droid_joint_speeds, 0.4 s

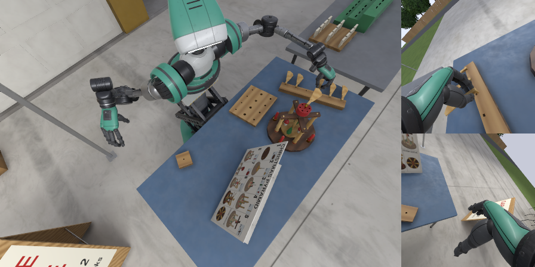R joints -52 30 130 137 -86 110 -155, 111 -508 1075, 0 0 -100, 67 -74 0, 96, tips 15 -12 123, 21 106 124, 4 106 125, -13 107 122, -28 104 102. L joints 50 74 -36 97 59 -63 38, 577 445 858, 1 -4 -100, -96 -29 0, 5, tips 15 -36 124, 24 -56 125, 7 -56 126, -10 -41 57, -22 -41 51. Torso joints 179. Base. Camera 686 -471 1744, -41 24 -88, 70 70 -13

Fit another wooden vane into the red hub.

[0.00, 0.00, 0.01, 0.00, 0.00, 0.00, 0.00, 0.00, 0.000, 0.000, 0.000, 0.000, 0.000, 0.000, 0.000, 0.000, 0.000, 0.000, 0.000, 0.000, 0.000, 0.000, 0.000, 0.39, -0.15, 0.00, 0.47, -0.16, -0.76, 0.53, 1.00, 0.000, 0.000, 0.000, 0.000, 0.000, 0.000, 0.000, 0.000, 0.000, -0.002, -0.004, -0.001, 0.000, 0.000, 0.000, -0.001, 0.000, 0.000, 0.000]
